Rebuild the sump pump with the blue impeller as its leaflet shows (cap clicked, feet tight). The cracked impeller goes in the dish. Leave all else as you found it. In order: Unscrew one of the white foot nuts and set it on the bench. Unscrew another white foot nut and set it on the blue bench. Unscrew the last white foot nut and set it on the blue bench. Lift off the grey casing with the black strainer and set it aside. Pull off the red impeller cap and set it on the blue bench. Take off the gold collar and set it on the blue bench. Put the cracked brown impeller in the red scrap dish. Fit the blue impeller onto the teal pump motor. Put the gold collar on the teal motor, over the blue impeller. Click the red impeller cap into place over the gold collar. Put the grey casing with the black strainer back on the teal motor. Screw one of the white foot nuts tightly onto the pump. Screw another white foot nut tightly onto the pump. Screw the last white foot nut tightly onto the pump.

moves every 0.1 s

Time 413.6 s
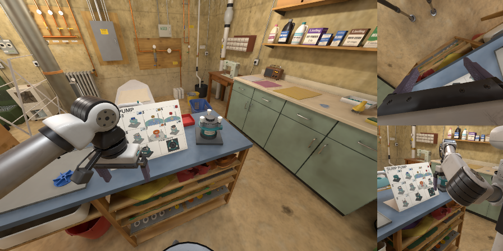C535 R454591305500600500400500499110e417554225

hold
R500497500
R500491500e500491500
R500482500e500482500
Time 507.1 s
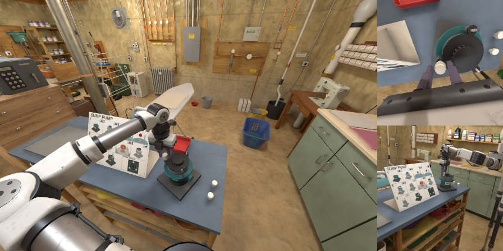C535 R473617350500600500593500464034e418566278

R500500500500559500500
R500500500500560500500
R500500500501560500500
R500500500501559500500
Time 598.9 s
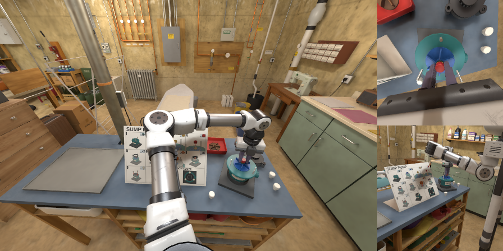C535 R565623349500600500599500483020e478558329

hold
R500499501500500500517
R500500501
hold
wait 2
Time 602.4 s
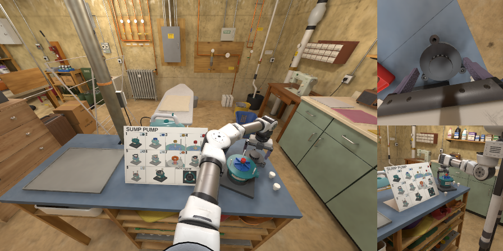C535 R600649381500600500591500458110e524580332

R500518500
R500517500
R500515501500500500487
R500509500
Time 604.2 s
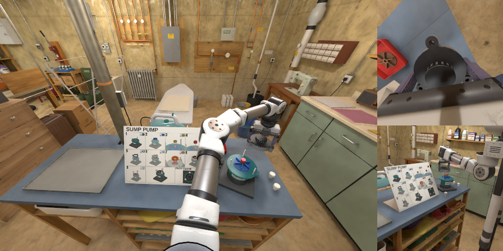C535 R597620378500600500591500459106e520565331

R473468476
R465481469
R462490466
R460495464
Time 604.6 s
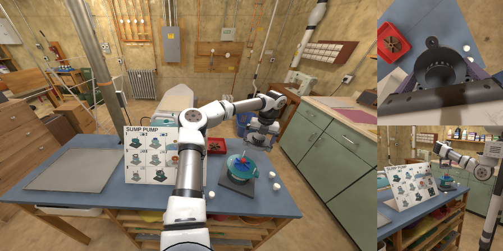C535 R584611366500600501591500458106e500557331

R460495464
R462496466
R466499469500500500500
R477508479
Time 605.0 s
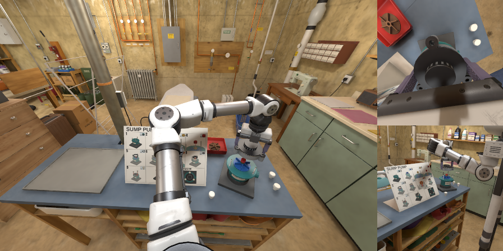C535 R568610352500600501591500458106e481553328

R489516490
R497513497
hold
hold
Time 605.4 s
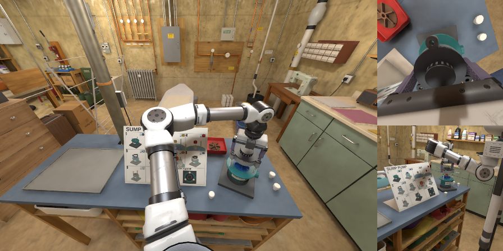C535 R565615349500600500591500458106e477555327

R500498499
hold
hold
hold
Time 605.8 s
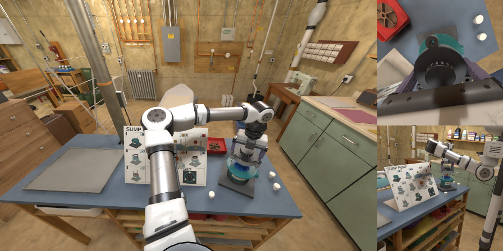C535 R565615349500600500591500458106e477555328

R501502500
R501505500
R501504500
hold
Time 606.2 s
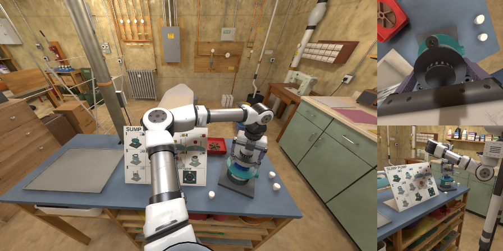C535 R566617349500600500591500458106e478556328

hold
hold
R500500500
R500502500
R500504500
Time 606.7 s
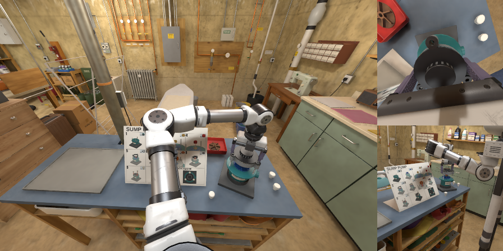C535 R566618349500600500591500458106e478556328

R500504500
R500504500
R500504500
R500504500
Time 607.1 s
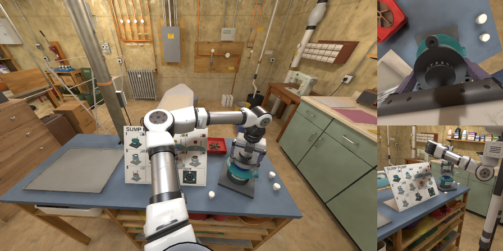C535 R566621349500600500591500458106e478557328

R500504500
R500504500
R500504500
R500504500
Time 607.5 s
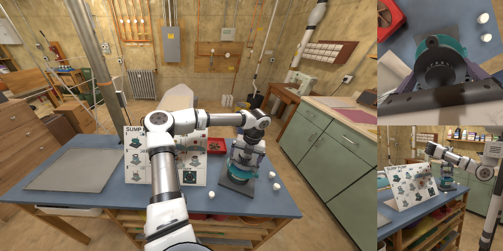C535 R566623349500600500591500458106e478558329

R500505500
R500505500
R500504500
R500503500
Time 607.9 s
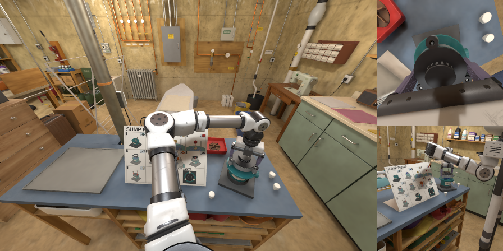C535 R566626349500600500591500458106e478559329

R500504500500500500500
R500505500
R500505500
R500504500
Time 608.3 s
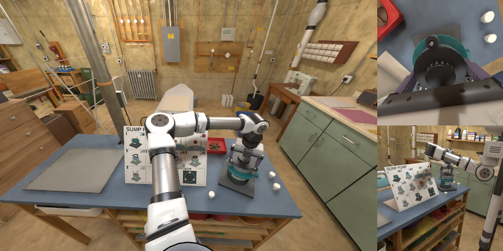C535 R566628349500600500591500458106e478561329

R500504500
R500504500
R500503500e499505501
R500501500
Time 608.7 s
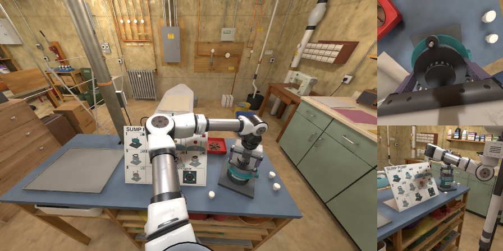C535 R566630349501600500591500458106e477562330

hold
hold
R500501500500500501510
R500500500
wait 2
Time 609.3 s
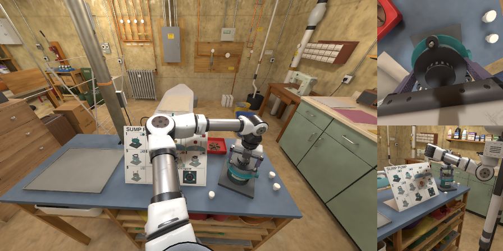C535 R566630349500600500591500458110e478562330

hold
hold
R500488500
R501474500500500500460
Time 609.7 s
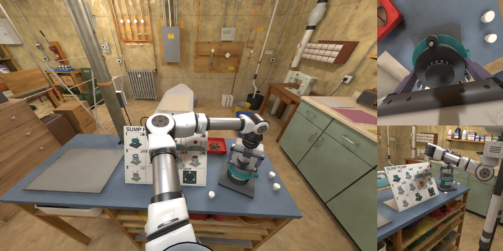C535 R566627349500600500591500458110e478561330

R504461500500499500460
R511458499500496500460
R528473499500490500500
R545493500500485500500
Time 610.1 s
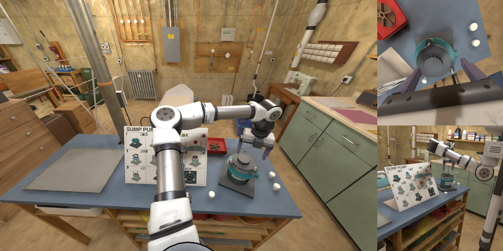C535 R574613349500600500595500468090e484554329

R554504500500483500460
R554506500500482500460
R552510499500483500471
R550516499500484500500
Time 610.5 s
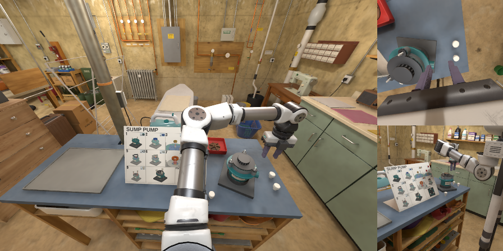C535 R596617349499600500600501492039e506555331

R541522500500486500500
R531525501500489499500
R522529501501492499500
R516532500501495500500
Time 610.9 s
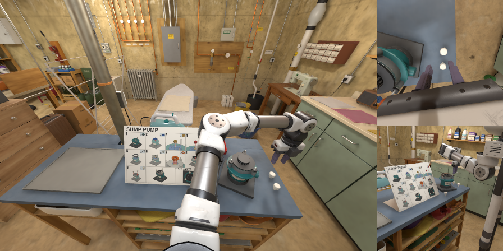C535 R609628349500600500600500507039e520561330

R511535500500497500500
R508534500500497499500
R504531500
R502526500
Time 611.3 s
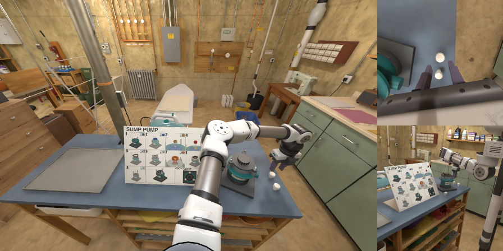C535 R612641349500600500599500510039e524568331

R500516500
hold
hold
hold
hold
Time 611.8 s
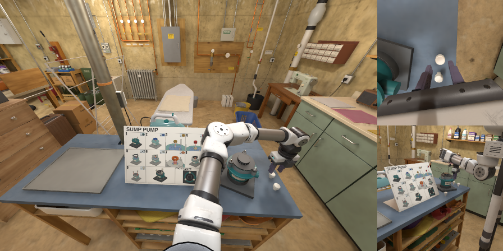C535 R612644349500600500599500510039e524570331

R501509502
R500518504
R500522503
R500520502500500501479
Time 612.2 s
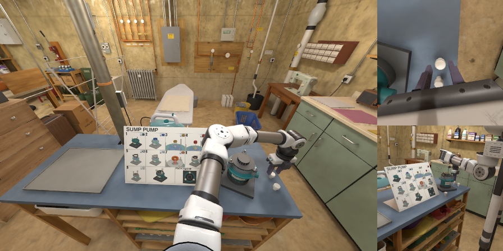C535 R612650350500600500599500510039e525574331

R500513500
R500505500
hold
hold
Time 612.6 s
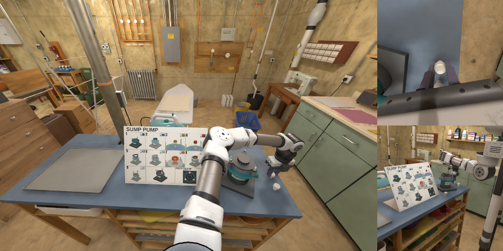C535 R612653351499600500600501510027e526575331

hold
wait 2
R500487500
R498472501500498499500
R490459503500490499500
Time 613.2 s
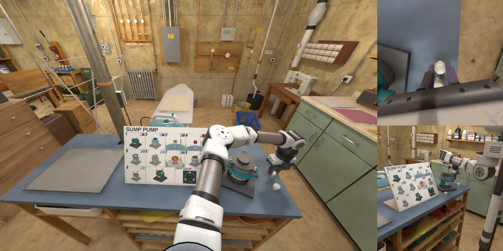C535 R611648351500600500599500511026e525572331

R481452505500482500500
R476449507500477501500
R474450508499474501500
R472452509499471500500e473475498
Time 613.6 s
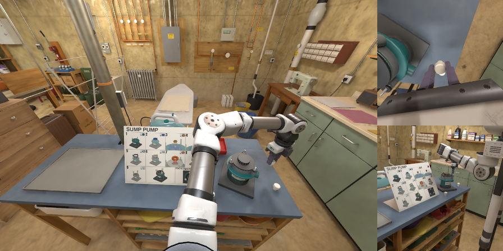C535 R602627353500600500591500542026e515560331

R468455510499468500500
R463460512499464501500e468477495
R459465513499459501500e465486497
R455471515500455501500e462487495
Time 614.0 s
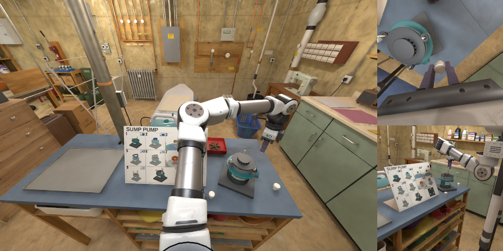C535 R587610358500600500557500582026e501551330

R455478515500455501500
R466493511499466500500
R480507506499479500500
R492510503500491501500
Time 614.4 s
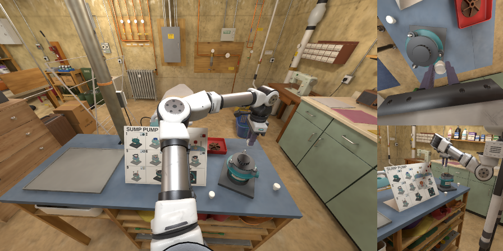C535 R572606363501600500510500599026e489547327

R498504501
R500500500500500500500
hold
R500500500
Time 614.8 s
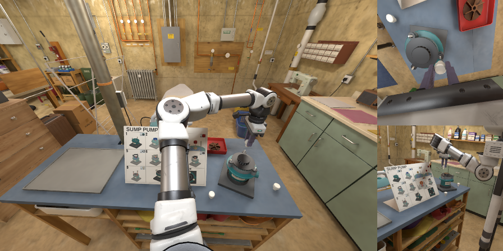C535 R572607363500600500508500600026e489547327

hold
hold
R500506500500497500500
R499513501500494500500
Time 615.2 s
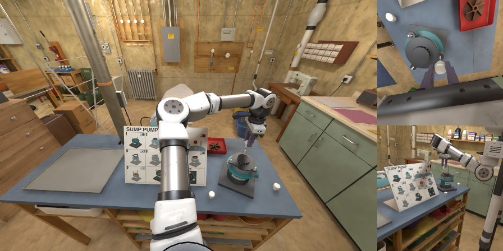C535 R572608363500600500505500600026e489547327

R499517501500493500500
R499515501500494500500
R499509501500496500500
hold
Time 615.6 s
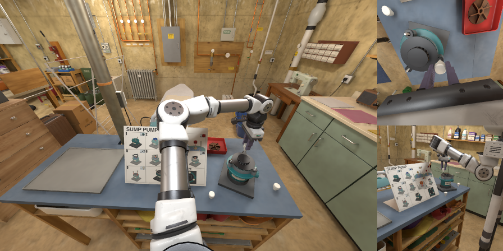C535 R571614363500600500498500600026e488549328

R500500500
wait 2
R500502500
R500505500
R500507500
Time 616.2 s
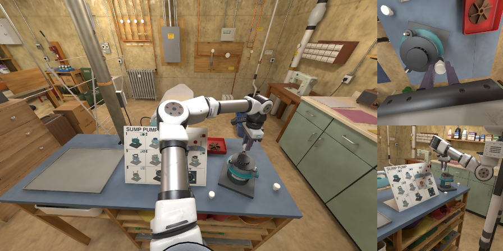C535 R571615363500600500498500600026e488549328

R500506500
R500507500
R500506500
hold
